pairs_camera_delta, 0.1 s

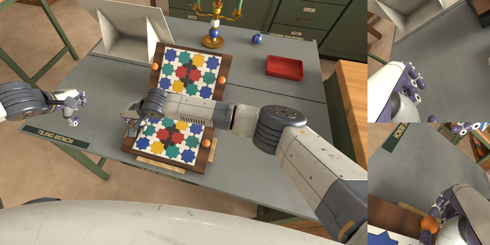R -186 13 702, -4 51 86, -88 -42 21, 12, tips 18 28 107, 18 65 108, 7 45 62, -10 43 56, -22 42 51. L -355 -30 628, 1 54 84, -2 84 -54, 29, tips 16 -17 107, 16 -78 108, 6 -43 74, -10 -41 66, -21 -39 60. Head 8 57. Camera 631, 0 -54 -84

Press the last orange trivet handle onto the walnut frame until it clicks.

R: position x=+1 y=-2 z=-2 rotation rx=+0.1 ry=+0.1 rz=+0.1 grip=-12 thumb thumb_x=+0 thumb_y=+8 thumb_z=-3 index index_x=+2 index_y=-10 index_z=-5 middle middle_x=+0 middle_y=+0 middle_z=+0 ring ring_x=+0 ring_y=-1 ring_z=+0 little little_x=+1 little_y=+0 little_z=+0 | L: position x=+0 y=+0 z=+0 grip=+1 thumb thumb_x=-1 thumb_y=+0 thumb_z=+0 index index_x=+0 index_y=+0 index_z=+0 middle middle_x=+0 middle_y=+0 middle_z=+0 ring ring_x=+0 ring_y=+0 ring_z=+0 little little_x=+0 little_y=+0 little_z=+0
